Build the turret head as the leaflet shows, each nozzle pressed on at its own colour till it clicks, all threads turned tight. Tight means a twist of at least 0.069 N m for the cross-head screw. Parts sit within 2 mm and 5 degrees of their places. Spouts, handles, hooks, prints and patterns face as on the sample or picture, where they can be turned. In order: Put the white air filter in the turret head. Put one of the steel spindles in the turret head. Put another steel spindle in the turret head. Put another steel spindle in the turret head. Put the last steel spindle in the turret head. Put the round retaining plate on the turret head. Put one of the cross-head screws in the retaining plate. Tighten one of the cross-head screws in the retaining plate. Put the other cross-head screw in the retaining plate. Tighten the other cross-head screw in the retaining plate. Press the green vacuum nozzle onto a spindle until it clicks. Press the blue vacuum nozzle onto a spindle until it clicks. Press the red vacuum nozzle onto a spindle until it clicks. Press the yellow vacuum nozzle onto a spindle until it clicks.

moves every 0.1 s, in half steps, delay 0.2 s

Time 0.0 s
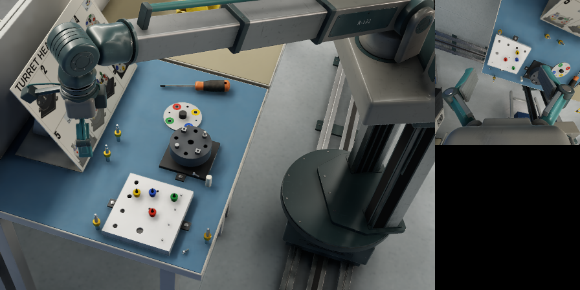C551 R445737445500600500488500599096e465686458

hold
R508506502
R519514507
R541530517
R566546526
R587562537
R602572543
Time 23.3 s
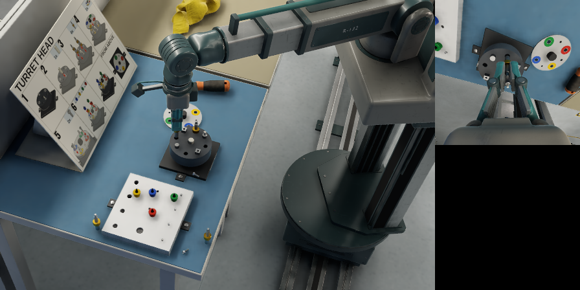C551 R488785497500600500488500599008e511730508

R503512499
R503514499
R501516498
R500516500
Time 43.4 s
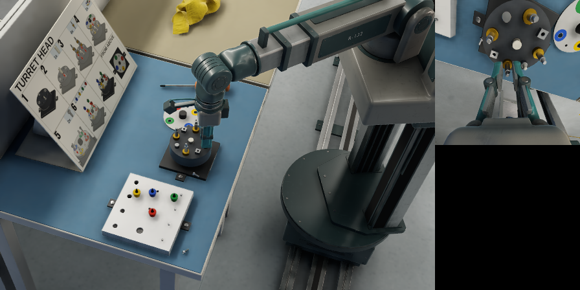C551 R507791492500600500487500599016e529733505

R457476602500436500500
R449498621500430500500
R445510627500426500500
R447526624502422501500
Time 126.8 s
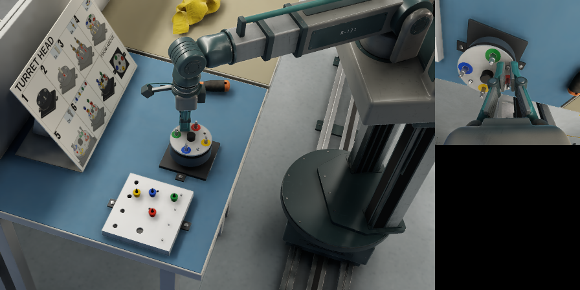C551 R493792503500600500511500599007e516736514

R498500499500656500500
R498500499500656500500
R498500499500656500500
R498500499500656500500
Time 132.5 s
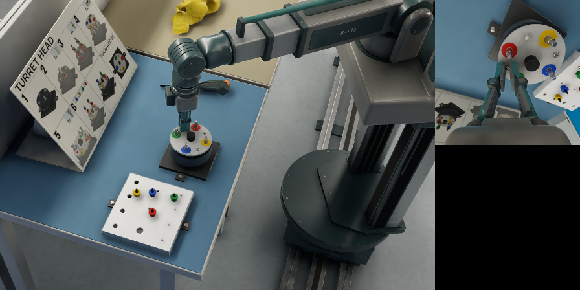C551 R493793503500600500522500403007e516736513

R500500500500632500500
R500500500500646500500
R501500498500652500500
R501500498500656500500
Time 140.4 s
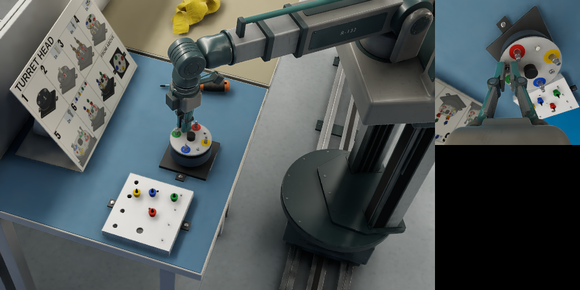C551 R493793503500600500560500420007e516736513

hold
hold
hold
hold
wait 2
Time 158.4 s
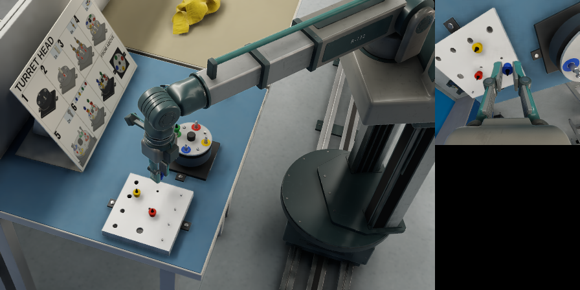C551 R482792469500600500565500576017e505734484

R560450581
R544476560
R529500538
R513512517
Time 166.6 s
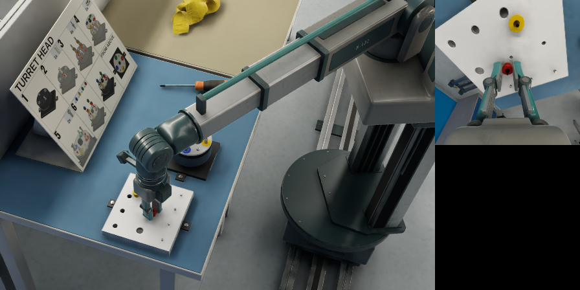C551 R477804445500600500565500576017e497746461

R500484500
R500464500
R500428500
R502400504
R510382519
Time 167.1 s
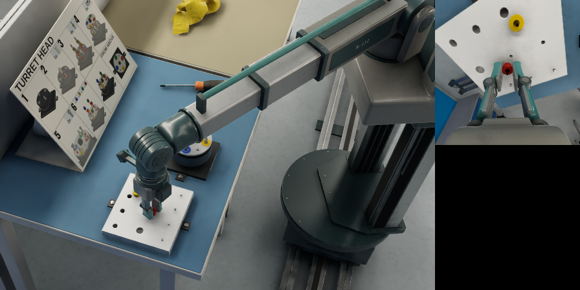C551 R477801445500600500565500576017e497742461

R519382543
R531408578
R542440607
R551470627
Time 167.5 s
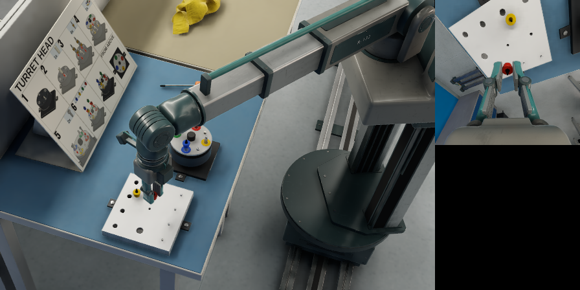C551 R478784449500600500565500576017e499727466

R554488635
R556496639
R556500639
R556502639
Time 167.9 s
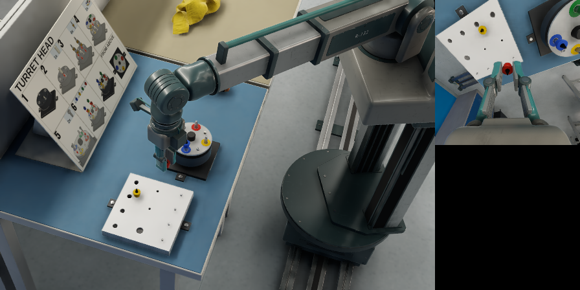C551 R486778468500600500565501576017e508724485

R556502639
R555506633
R549512623
R536526590
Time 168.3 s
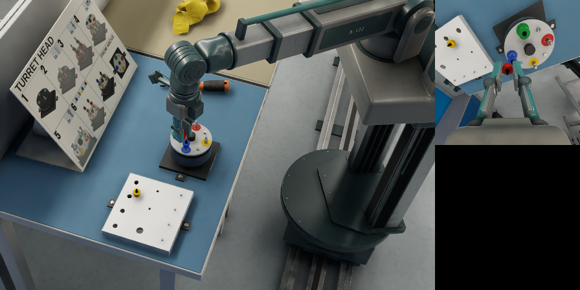C551 R495779490500600500565500576017e518724504

R522536554
R511532525
R504520509
hold
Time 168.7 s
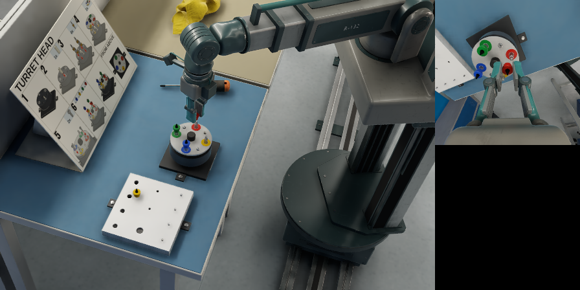C551 R500783503500600500565500576017e523728514

hold
hold
hold
R500504500499500502500
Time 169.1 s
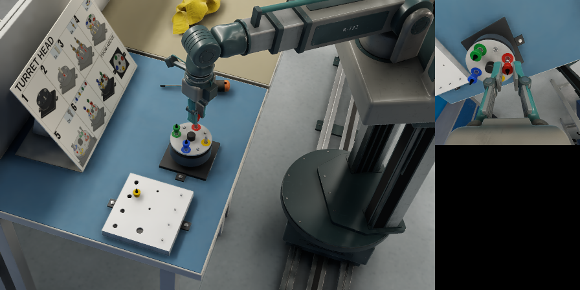C551 R501784504500600500565500576017e523729515

R501510498
R501514498496500502500
R501516498
R500516500
R500516500
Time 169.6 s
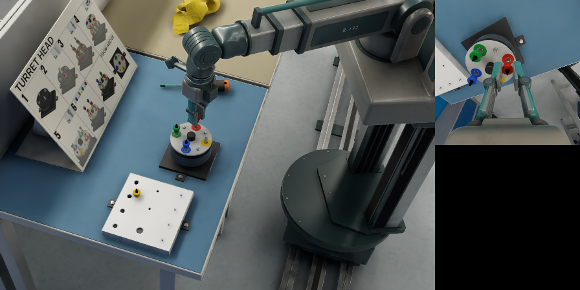C551 R501786504499600499565502576017e524730515

R498522499
R498526499
R498528499
R498532499
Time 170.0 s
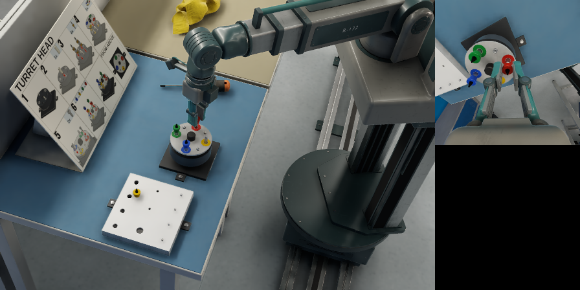C551 R501786504498600498565502576017e524731515

R498534499
R498538499
R498538499
R498502499
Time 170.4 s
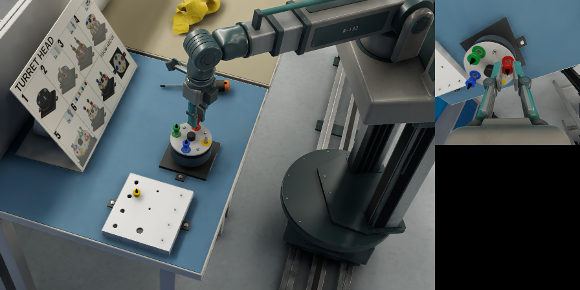C551 R501788504498600498565503576017e524732515

hold
hold
hold
hold
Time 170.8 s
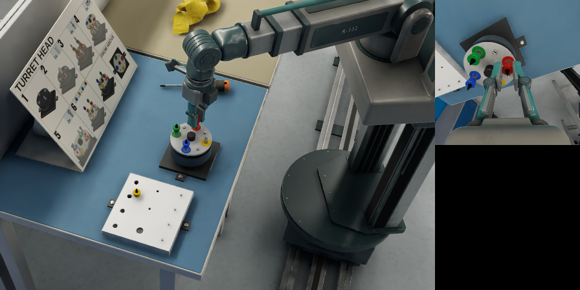C551 R501788504499600498565502576017e524732515

hold
R500498500
R500496500
hold
R500496500
hold
hold
R500500500
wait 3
R500500500500500500510
R500500500500500500509
hold
hold
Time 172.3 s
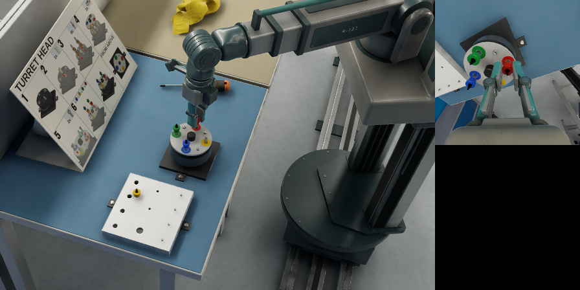C551 R501788504499600498565502576017e524732516

hold
hold
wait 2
R500484500
R498466496500500500510
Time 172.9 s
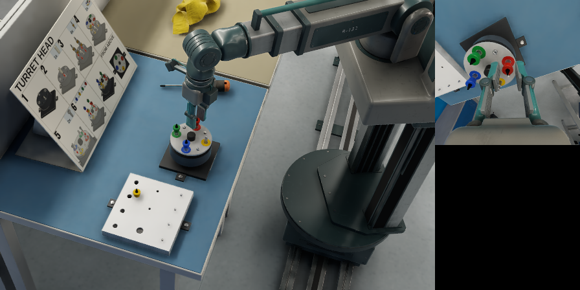C551 R501788504499600498565502576026e524732516

R487448483
R473444463
R453456438
R436474415501500498500
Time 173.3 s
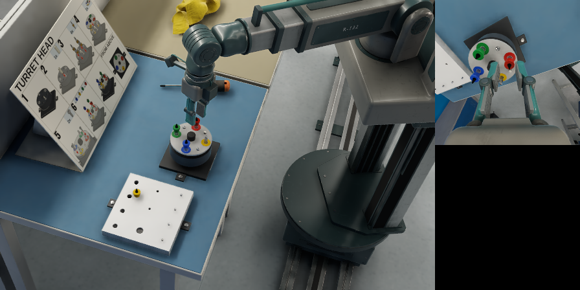C551 R499781502499600498565502576035e522727514

R425490399
R418498390
R416502389
R416502389500500500500
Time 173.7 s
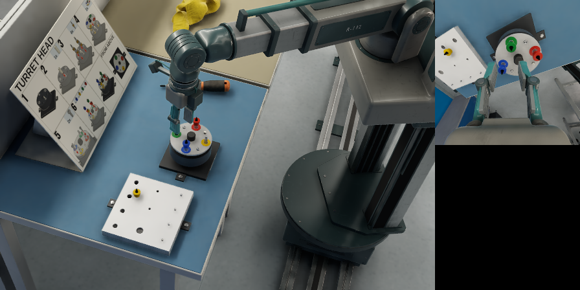C551 R489778488499600499565501576036e511724500

R418504390
R420508391
R425528401500500500500
R436550415
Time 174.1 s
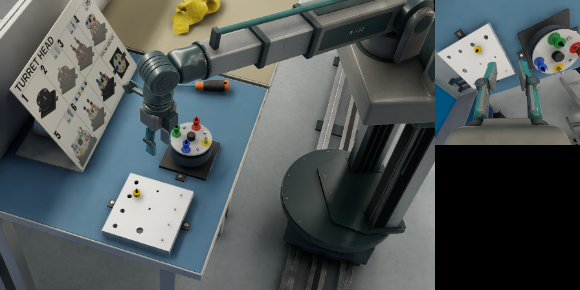C551 R476779471500600499565501576036e497724484

R454574439
R473588463500500500500
R487584483
R495568493
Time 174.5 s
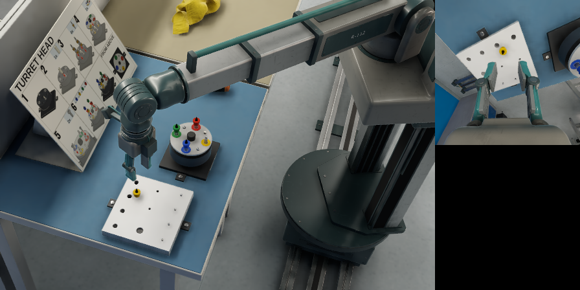C551 R467788460500600500565500576036e488732474

R499542497500500500500
R500522500
hold
hold
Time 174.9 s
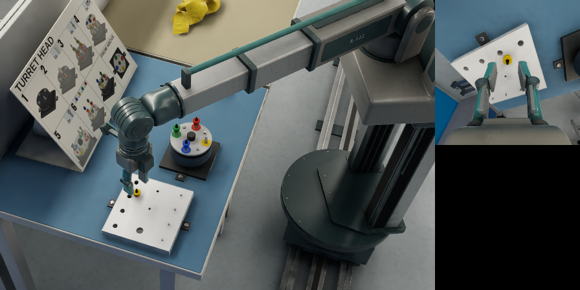C551 R466797459500600500565500576036e487739473

hold
R500516500500500500494
R500530500
R500542500
R500542500
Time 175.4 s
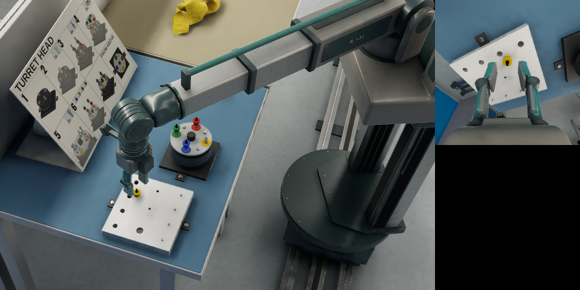C551 R466798459500600500565500576036e487741473

R500530500
hold
hold
R500502500500500500470
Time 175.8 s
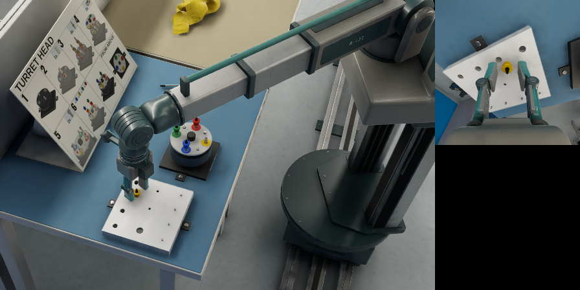C551 R466804459500600500565500576030e487746473

hold
hold
hold
hold
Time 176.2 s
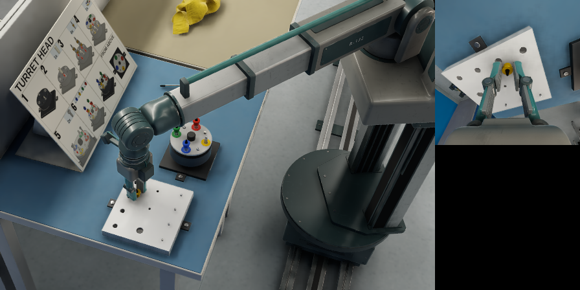C551 R466804459500600500565500576017e487746473

hold
hold
hold
R500484500
R500462500
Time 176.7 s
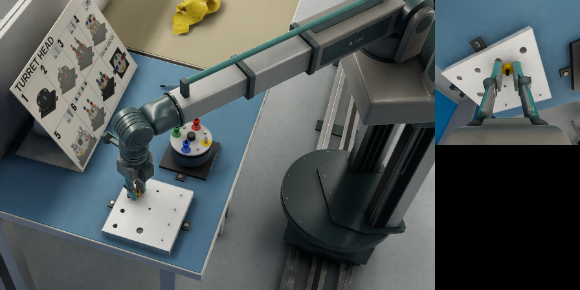C551 R466804459500600500565500576017e487746473

R500426500
R503398502
R520382514
R538382531
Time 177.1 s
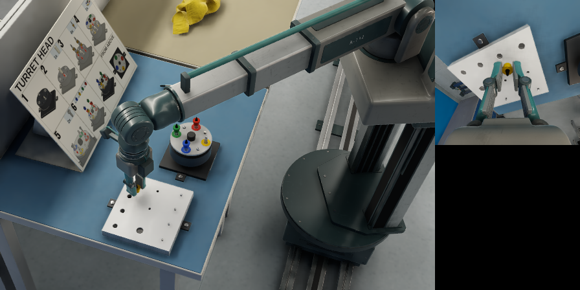C551 R466795459500600500565500576017e487738473

R567408555
R591442574
R608472588
R614490594
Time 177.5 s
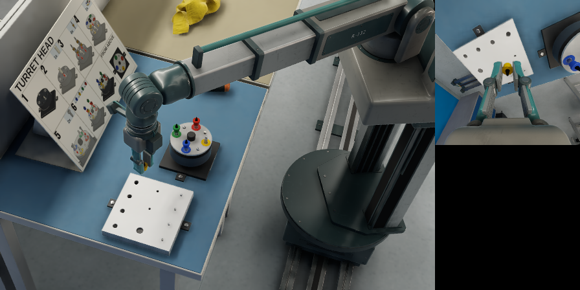C551 R475780465500600500565500576017e496725479

R616496595
R616502595
R614506591
R603514585
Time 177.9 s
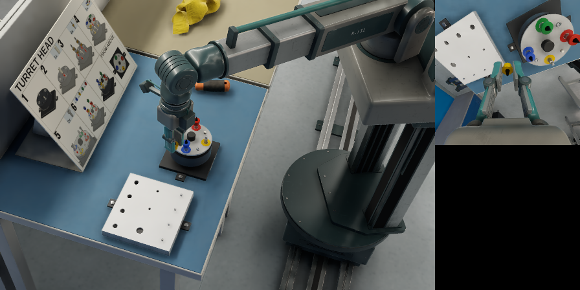C551 R493778480500600500565500576017e514724493

R577526563
R547536539
R522532517
hold
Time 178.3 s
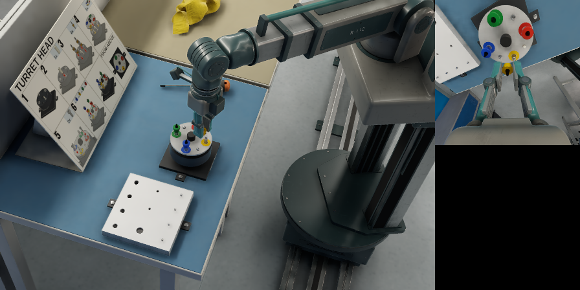C551 R506782491500600500565500576017e528727504

hold
hold
hold
R498502499
R498508499
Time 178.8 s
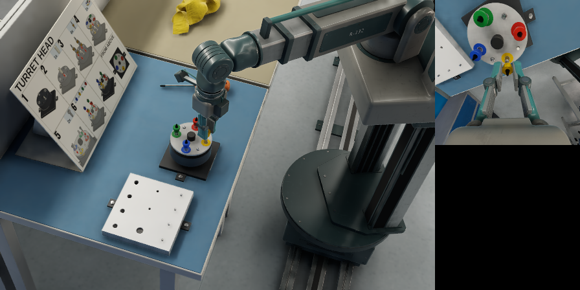C551 R507784492500600500565500576017e529729505

R498512499
R500514500
R500516500
R500516500
R500518500
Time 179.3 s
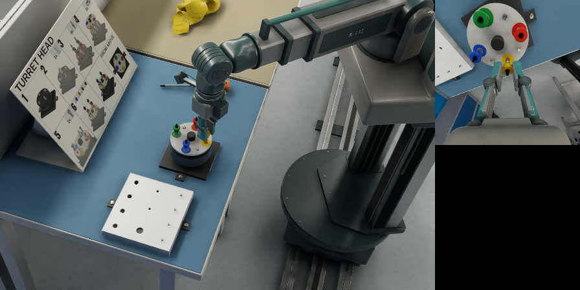C551 R507786492500600500565500576017e528730505

R500522500
R500526500
R500528500500500500500
R500532500
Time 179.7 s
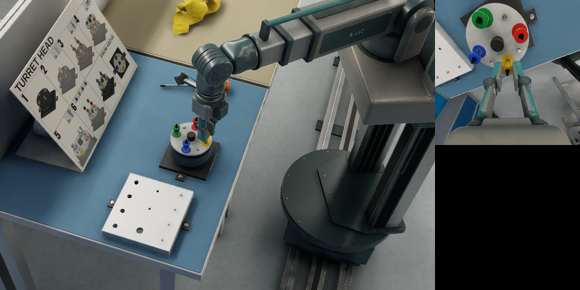C551 R507787492500600500565500576017e528731505

R500530500
R500534500
R500538500
R497502498
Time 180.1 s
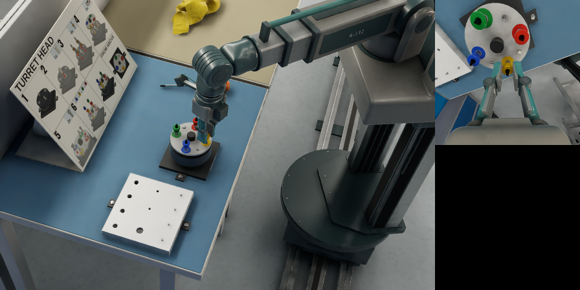C551 R507788492499600499565501576017e528732505

R498502499
hold
hold
hold
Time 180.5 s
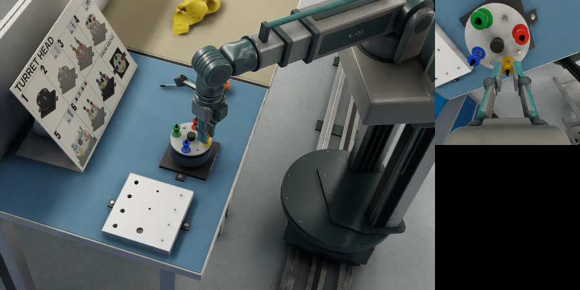C551 R507788492500600500565500576017e528732505

hold
R500500500
R500496500
hold
hold
hold
R500500500
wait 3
R500500500500500500510
R500500500500500500509
hold
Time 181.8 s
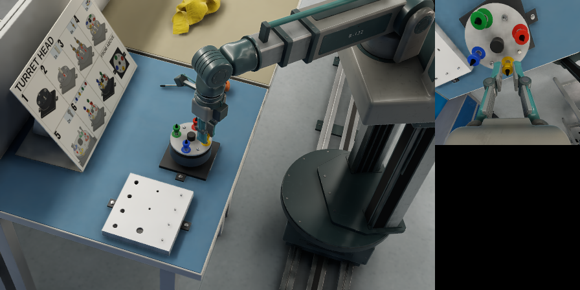C551 R507788492500600500565500576017e528732505

hold
hold
hold
hold
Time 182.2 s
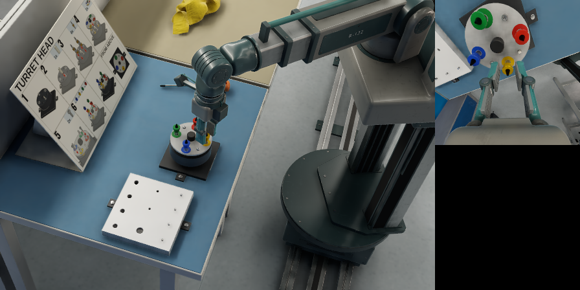C551 R507788492500600500565500576026e528732505

hold
R500486500
R500468500
R500442500
R500422500
R500408500
R500406500
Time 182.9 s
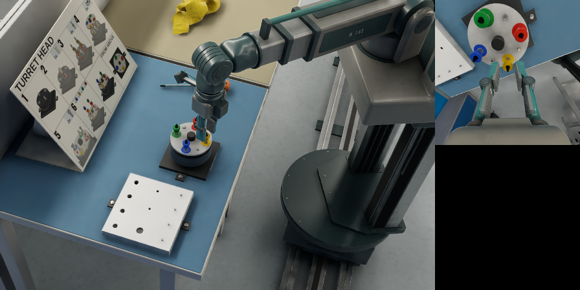C551 R507782492500600500565500576026e528726505

R500418500
R500436500
R500462500
hold
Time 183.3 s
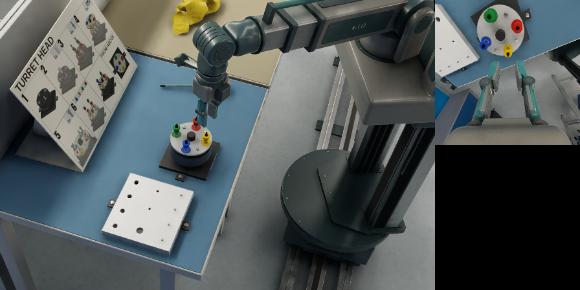C551 R507768492500600500565501576026e528715505

R500494500
hold
hold
hold
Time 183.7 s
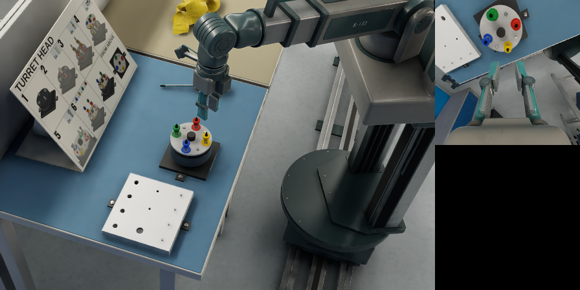C551 R507765492500600500565500576026e528713505

hold
hold
hold
hold
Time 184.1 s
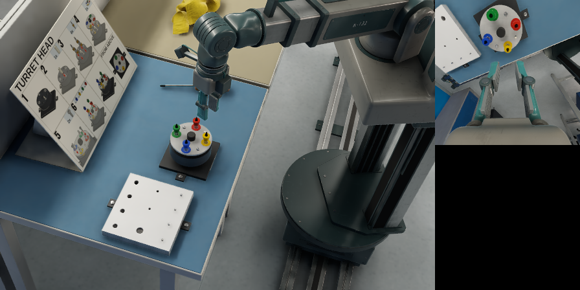C551 R507765492500600500565500576026e528713505

hold
hold
hold
hold
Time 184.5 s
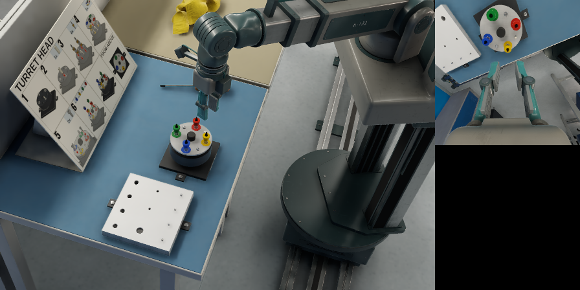C551 R507765492500600500565500576026e528713505

done
